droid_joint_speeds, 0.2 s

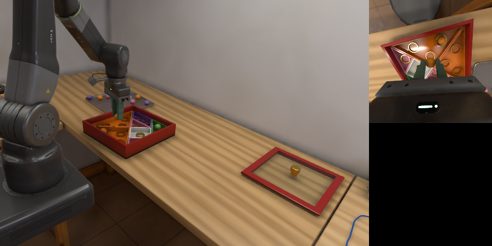R joints -26 23 114 0 44 30, 389 86 103, 0 0 -100, 8 100 0, 26. Torso joints 485. Base. Camera -121 -704 538, 67 59 -44, 69 -72 9

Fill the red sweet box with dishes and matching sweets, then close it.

[0.38, -0.15, 0.34, -0.02, -0.18, -0.35, 0.79, 0.000, 0.000, 0.000, 0.00]
